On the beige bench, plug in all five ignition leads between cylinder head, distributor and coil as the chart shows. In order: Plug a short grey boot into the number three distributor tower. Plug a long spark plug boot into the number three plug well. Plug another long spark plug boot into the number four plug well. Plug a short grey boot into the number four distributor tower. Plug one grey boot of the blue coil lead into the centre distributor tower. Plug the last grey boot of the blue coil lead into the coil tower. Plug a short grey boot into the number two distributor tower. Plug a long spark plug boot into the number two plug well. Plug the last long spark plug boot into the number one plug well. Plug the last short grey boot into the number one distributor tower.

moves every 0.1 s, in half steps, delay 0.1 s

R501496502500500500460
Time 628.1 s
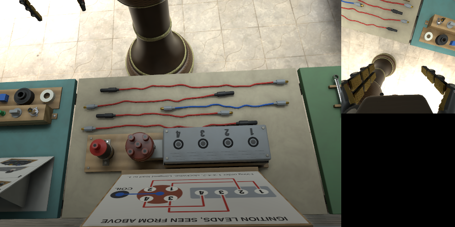C570 R399648395500600499405500469132e429500457

R503502495500494500460
R505512481500486500460
R507522465502478500500
R510530453502470500500
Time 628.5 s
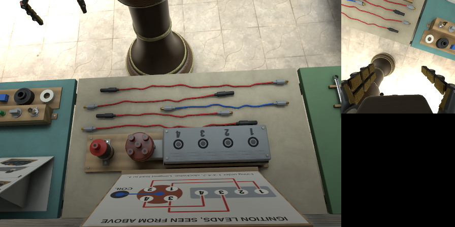C570 R400651390500600500408500460131e428503452

R513534450501466502460
R514536450500464502460
R516538451500464500460
R516540451500464500460
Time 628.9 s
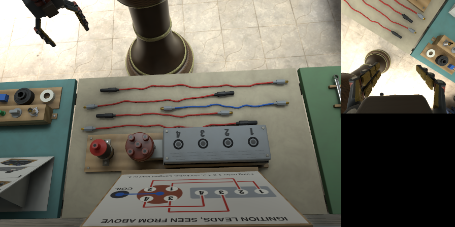C570 R403660378499600502422500437100e427511441

R514540450500464502460
R513540448500464502460
R512542445500464502460
R510544443498464501460
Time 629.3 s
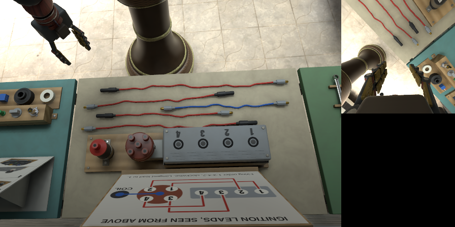C570 R405670366497600503442501418063e428521430

R508544444498462501464
R508544444497462503500
R508548444497464503500
R505550446497464503500
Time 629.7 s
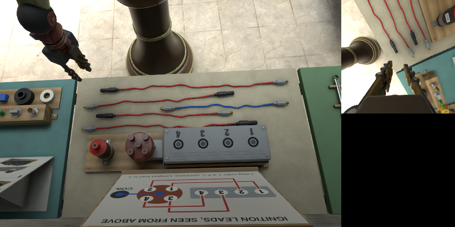C570 R407681353495600502467500406027e429533419

R503554447497464503500
R503556447497464503500
R501558455500464502500
R501558463500468502500
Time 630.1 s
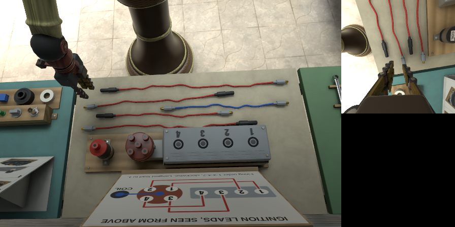C570 R408694341493600500494500400027e429547411

R500552475500476502500
R499542487498486501500
R499526498498494501500
hold
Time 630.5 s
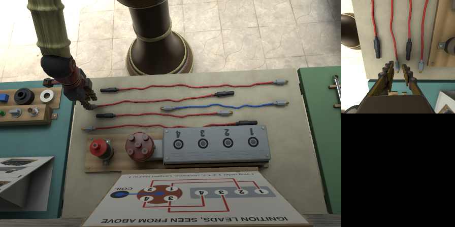C570 R407704337492600500506501400027e429556406

R501498502
hold
hold
hold
hold
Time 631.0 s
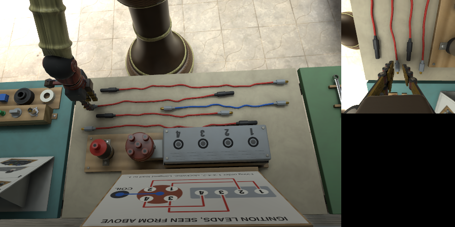C570 R407704337491600499506500400027e429557406

R501492504
R501490504
hold
hold
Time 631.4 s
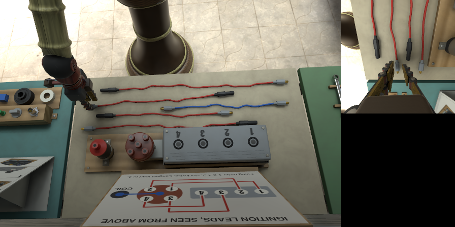C570 R407704338491600499506500400027e429556407

hold
R499508506500498500500
R496518507
R496528509500498500500
R495530505
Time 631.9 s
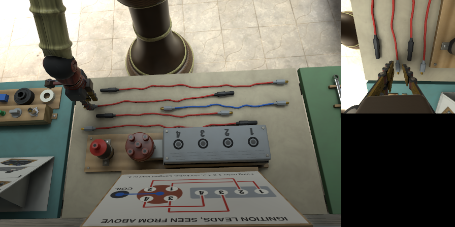C570 R407707338491600500507500400027e428559406

R497528503
R500518502
R501506502
hold
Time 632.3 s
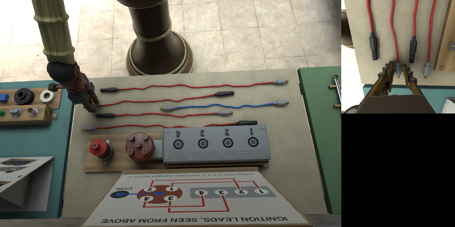C570 R406713338491600500508500400027e427563405

hold
R501494502500500500473
hold
hold
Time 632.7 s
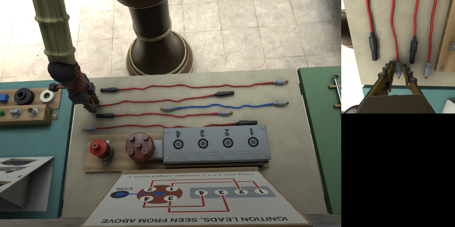C570 R406713338491600500508500400027e427563405

hold
hold
hold
hold
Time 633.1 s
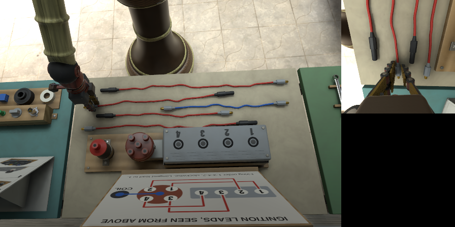C570 R406713338491600500508500400017e427563405

hold
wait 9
R503492503
R510474500496500501500
R519456499492506500500
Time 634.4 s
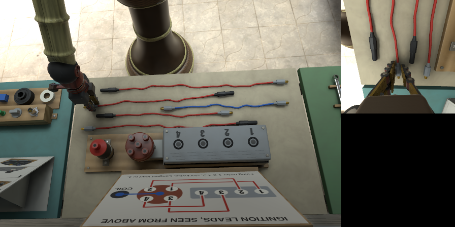C570 R406712338491600499508500400017e428561405

R528450497486516499500
R534456494481524495500
R539458491477528494500
R540460489477528492500
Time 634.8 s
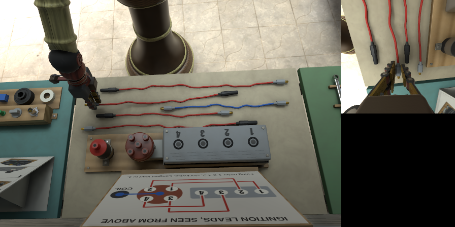C570 R413703337492599488494487401017e432550410

R542460488478528490500
R542460488476528490500
R542460490476528490500
R543460492476528488500
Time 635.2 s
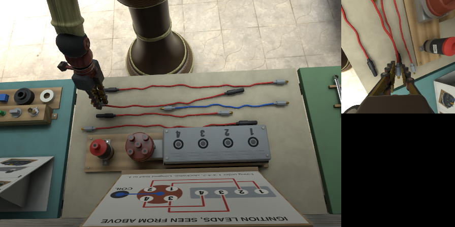C570 R421695334495596472472471408017e436542414

R544460488476528488500
R544460488476526488500
R543458486475524485500
R545456484473524485500
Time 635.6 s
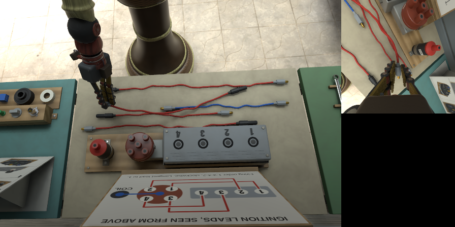C570 R431687331495590457452460422017e442539422

R551452486469526482500
R551450486469524484500
R548456481471520483500
R543460478473518483500
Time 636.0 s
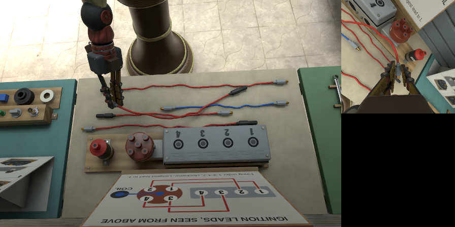C570 R441678327496580440434453441017e448548444

R535468482477516484500e518538542
R529472484481512487500e511514515
R532472481479510485500e512504501
R536468478476512480500
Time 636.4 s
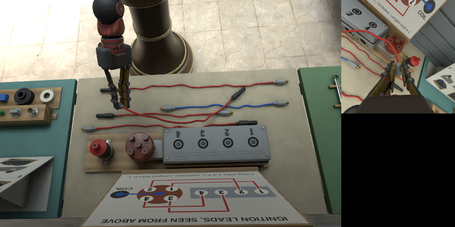C570 R448672323497570428424452456017e451552450

R540468473475514477500
R539470468473514477500
R535472466473514477500
R532478461473512475500
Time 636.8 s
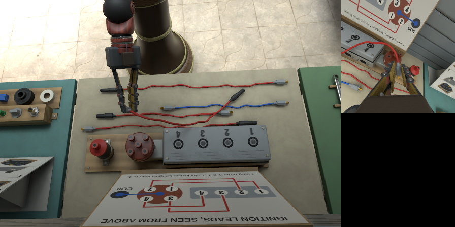C570 R456666317500556417413459473017e454555449

R529486458472510472500
R524494454472510472500
R519500455473510475500
R515506454473508475500
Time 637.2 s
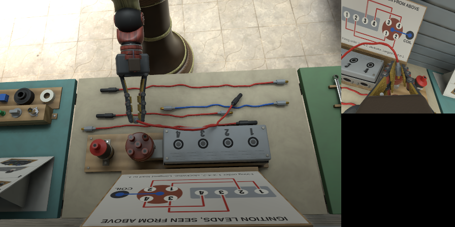C570 R462664307502538408404474487017e456565444

R511512457472508472500
R506516460474508473500
R503518464475506475500
R500518465478504482500
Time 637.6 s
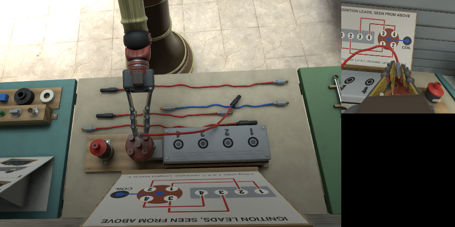C570 R465667297502520402400492496017e457580436

R500520467483502487500
R499514479
R499504496497500497500
hold
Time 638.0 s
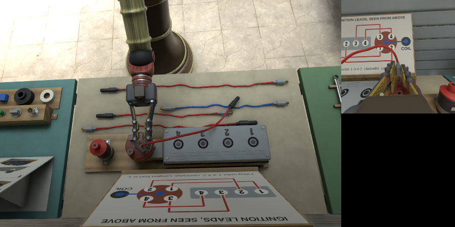C570 R465672290502509400400500498017e458588432

hold
hold
hold
Re507472446
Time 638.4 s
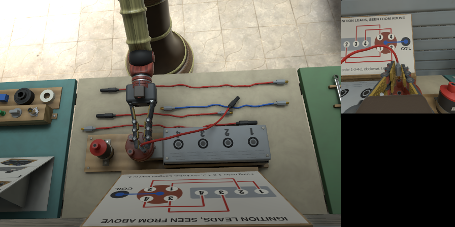C570 R465671291502509400400500498017e458589432

R498500501
R498498501
hold
hold
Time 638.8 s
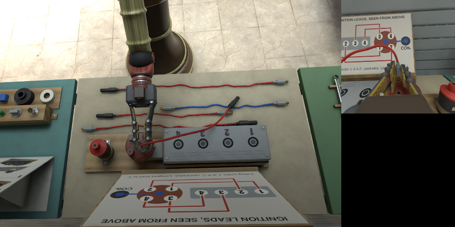C570 R465672290502509400400500498017e457589431

hold
hold
hold
hold
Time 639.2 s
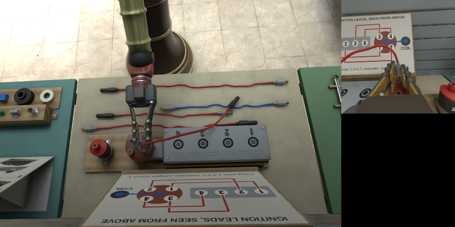C570 R465672290502509400400500498017e457589431

hold
hold
hold
hold
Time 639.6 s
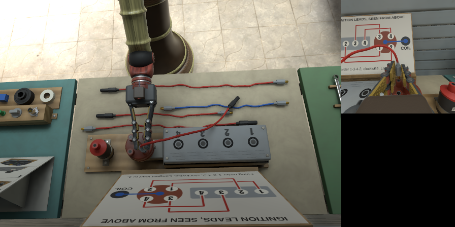C570 R465672290502509400400500498017e457589431

hold
R501504502496500499500
R501514502494500499500e505526481
R501520504e504524476
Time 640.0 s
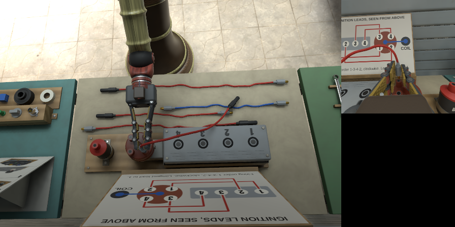C570 R465673290502508400400501498017e458591430

R500516502498500500500e503516478
R499518504
R500524502
R500524502
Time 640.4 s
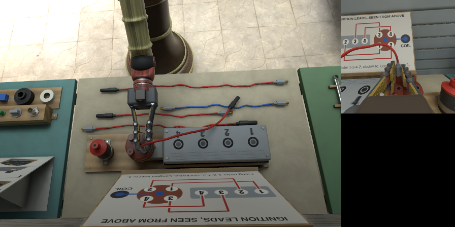C570 R465676290502505400400501498017e458594427

R500526502
R500526502
hold
R499510504
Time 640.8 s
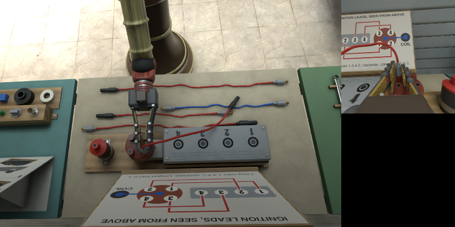C570 R465678290502504400400501498017e458596427

R499504504
R499498504
R499494504
R499492504
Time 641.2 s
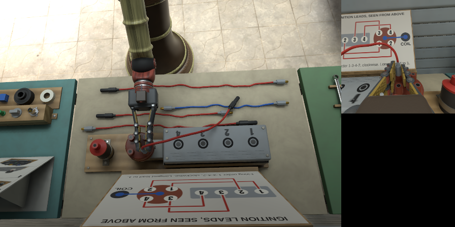C570 R465678290502505400400501498017e458594427

hold
hold
hold
R501494504
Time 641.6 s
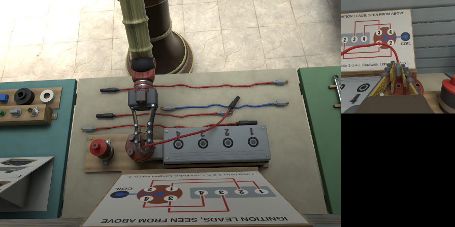C570 R465678290502506400400501498017e458593428

R501496504500500500510
hold
hold
hold
hold
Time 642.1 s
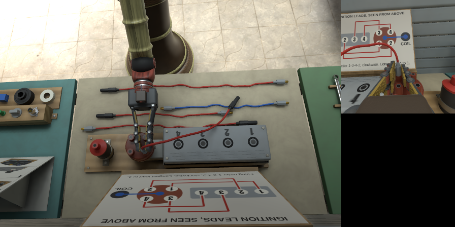C570 R465678290502506400400501498023e458593428

hold
R500496506500500500507
R507488522504500499500
R515478541511498497500
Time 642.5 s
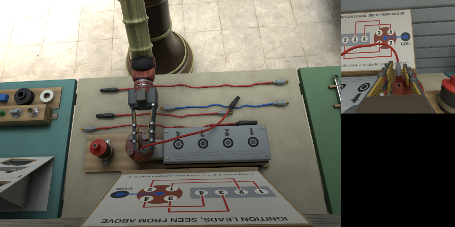C570 R466678292502508400400501498034e458591429

R528464552516494487500
R541458558520490478500
R552458556521490472500
R559462554522490470500
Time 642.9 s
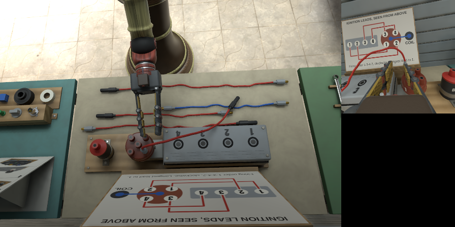C570 R474670304510520403401516493034e459574437

R565470555524488471500
R570474557524488471500
R572484557526490471500
R576494558528490472500
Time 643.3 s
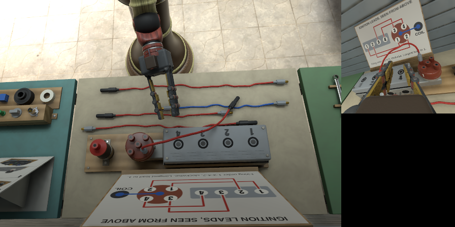C570 R488666316523534409408537491034e462561445

R579508557529490474500
R579518557529490474500
R579530555531492475500
R578542552534494478500
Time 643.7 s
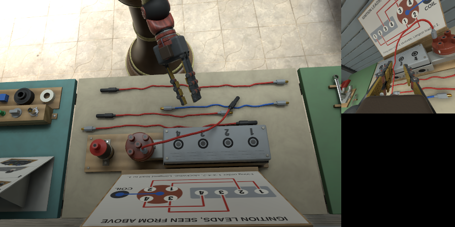C570 R505670328536547420417555496034e466554446

R574554549534496480500
R573564547535496482500
R569572544535498484500
R567576537534500486500
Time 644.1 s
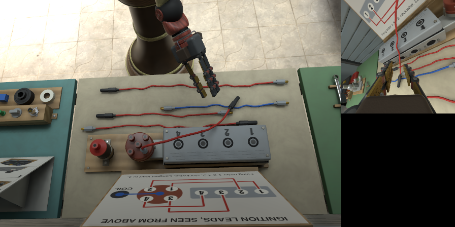C570 R521684338544561434425565510034e472556440

R561578530532502487500
R551572519527504490500
R537556507516502494500
R523536499507500498500
